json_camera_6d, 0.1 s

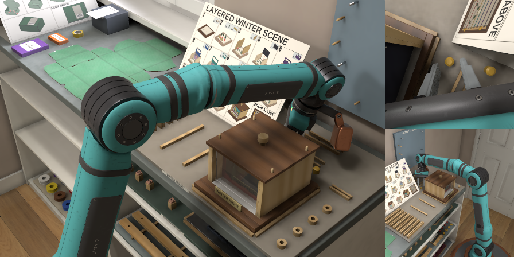R 244 34 1366, -35 70 62, 25 -57 78, 37. Base. Camera 875, -1 -81 -58
{"arm": {"position": [0.244, 0.034, 1.366], "rotation": [-0.903, -0.429, -0.027, 0.247, -0.569, 0.784], "gripper": 0.037}, "base": [0.000, 0.000, 0.000]}

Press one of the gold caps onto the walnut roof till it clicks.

{"arm": {"position": [0.237, 0.048, 1.378], "rotation": [-0.903, -0.429, -0.027, 0.246, -0.568, 0.785], "gripper": 0.037}, "base": [0.000, 0.000, 0.000]}
